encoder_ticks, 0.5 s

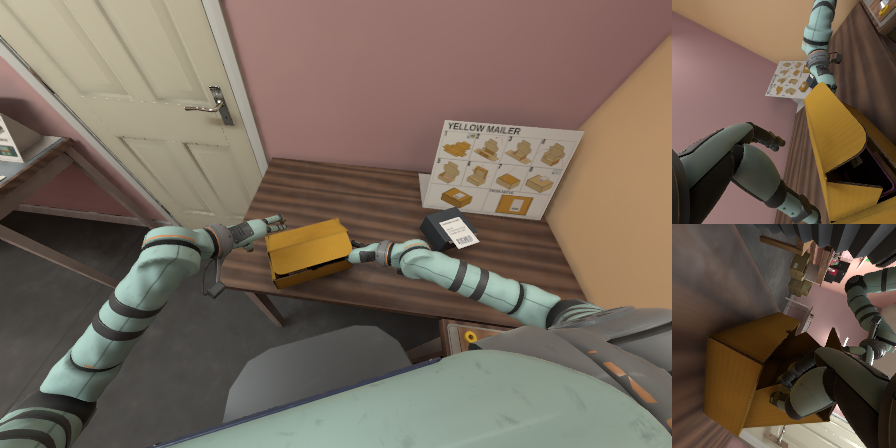R joints 5 48 -39 117 57 -19 -84, 396 -132 901, 88 18 -45, -19 98 1, 0, tips 13 33 103, 17 42 104, 4 43 102. L joints 20 35 -29 129 62 -73 2, 399 68 1003, 40 -16 -90, -32 90 -30, 81, tips 13 8 104, 18 -85 105, 4 -88 105. Torso joints 334. Base. Head -14 52. Camera 87 -18 1454, 56 -15 -81, -24 -97 1
2101,2597,1606,3382,2693,1833,1093,0,13,33,103,17,42,104,4,43,102,2278,2443,1720,3516,2758,1223,2072,81,13,8,104,18,-85,105,4,-88,105,334,0,0,2048,1889,2640

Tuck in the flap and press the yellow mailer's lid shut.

2103,2597,1605,3381,2694,1832,1093,0,13,31,103,18,44,105,4,45,103,2332,2228,1592,3414,2590,1129,2292,81,13,11,103,18,-90,104,4,-89,105,334,0,0,2048,1890,2640
